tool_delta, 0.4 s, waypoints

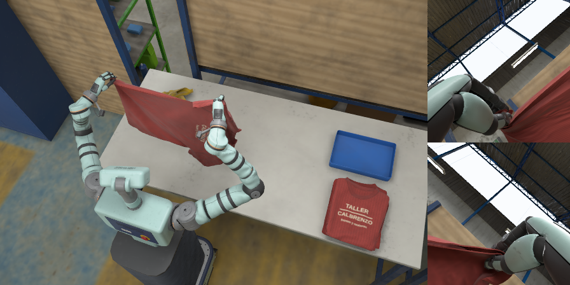R -91 1248 933, 13 47 87, 6 -88 46, 0, tips 13 32 106, 18 42 105, 3 39 105. L -565 1286 1106, 50 47 73, -27 88 -38, 0, tips 15 -34 103, 17 -48 105, 4 -47 105. Base. Camera 2877, -8 86 51, 100 9 0

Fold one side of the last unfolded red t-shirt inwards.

R510481460500500500501t502521492i499487494m501495497 L512520460500500500499t500489496i500511496m500503498 B500500500
